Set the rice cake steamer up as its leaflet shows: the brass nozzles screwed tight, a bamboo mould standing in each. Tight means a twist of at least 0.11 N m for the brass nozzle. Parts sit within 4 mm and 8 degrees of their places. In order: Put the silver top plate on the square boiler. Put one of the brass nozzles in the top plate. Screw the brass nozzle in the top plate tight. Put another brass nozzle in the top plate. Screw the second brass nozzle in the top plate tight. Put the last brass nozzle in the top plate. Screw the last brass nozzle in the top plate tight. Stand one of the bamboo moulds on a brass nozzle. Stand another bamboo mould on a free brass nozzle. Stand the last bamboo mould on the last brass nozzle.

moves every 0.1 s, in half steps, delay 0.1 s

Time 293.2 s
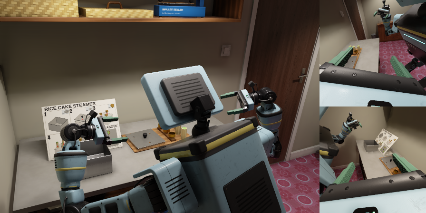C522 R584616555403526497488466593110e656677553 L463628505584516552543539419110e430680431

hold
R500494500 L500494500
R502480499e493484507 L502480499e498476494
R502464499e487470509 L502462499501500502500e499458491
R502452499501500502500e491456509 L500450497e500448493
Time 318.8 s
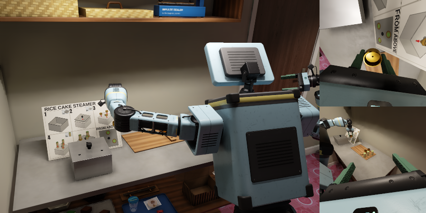C522 R673599599410526536526466590110e736661572 L441666589501600500490500600046e464621516

L427482439500464503500
L429482438500464503500
L429482438500464500500
L429486438500464500500
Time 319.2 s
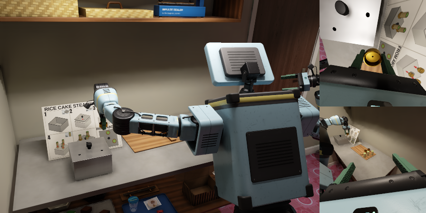C522 R673599599410526536526466590110e736661572 L425662575500600500463500593046e463621510

L429492438498464501500
L434500442498466501500
L450512457500474500500
L471524476501484502500
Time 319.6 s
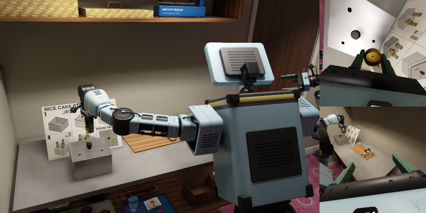C522 R673599599410526536526466590110e736661572 L410662562501600500440501580046e463621508

L489518491
L498506497498498501500
hold
hold
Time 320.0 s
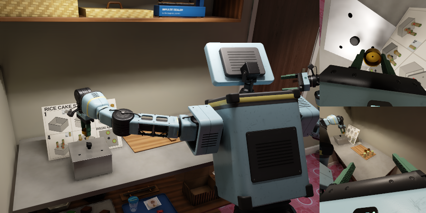C522 R673599599410526536526466590110e736661572 L407665560500600500436500577046e463621508

L500520500
L500542500
L500542500
L500532500
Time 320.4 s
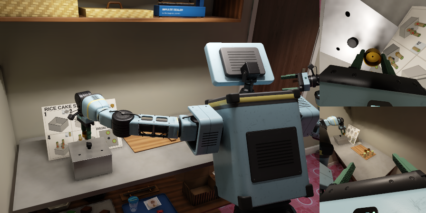C522 R673599599410526536526466590110e736661572 L407671560500600499436501577046e463623507

L500522500
L500516500502508499500
L500508500502544499500
L500502500500584500500
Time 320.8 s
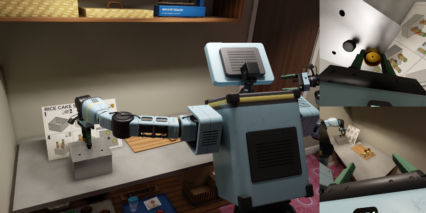C522 R673599599410526536526466590110e736661572 L407675560500600500442500581046e463624507

L500502500500602500500
L500502500500606500500e497494500
L500502500499606498500
L500502500499606498500
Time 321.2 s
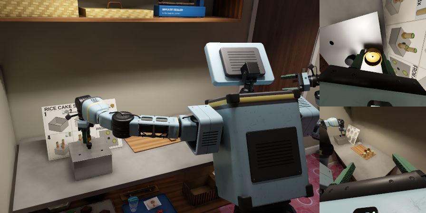C522 R673599599410526536526466590110e736661572 L407675560500600500514500599046e463624507

L500502500500604500500
L500502500500606500500
L500502500499606498500
L500502500499604498500
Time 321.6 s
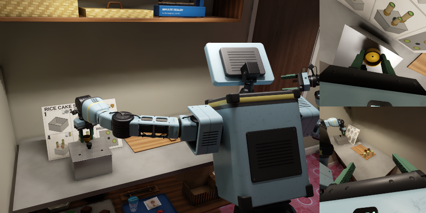C522 R673599599410526536526466590110e736661572 L407675560500600500581500558046e463624507

L500502500499604498500
L499502498499606498500
L499500498499606498500
L499500498500604497500e499494498
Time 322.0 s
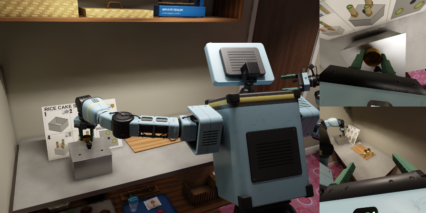C522 R673599599410526536526466590110e736661572 L407675560500600500598500482046e463624507

L500500500500606497500
L500500500499604498500
L500500500499604498500
L500500500499604498500
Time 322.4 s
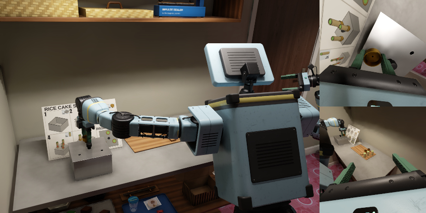C522 R673599599410526536526466590110e736661572 L407675560499600500556501417046e463624506

L500500500499606498500
L500500500498606497500
L500500500498606497500
L500500500497598500500
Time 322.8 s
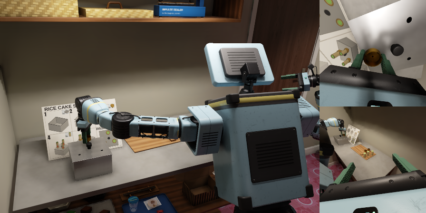C522 R673599599410526536526466590110e736661572 L407675560500600501479501402046e463624506

L500500500498560501500
L500500500498520501500
hold
hold
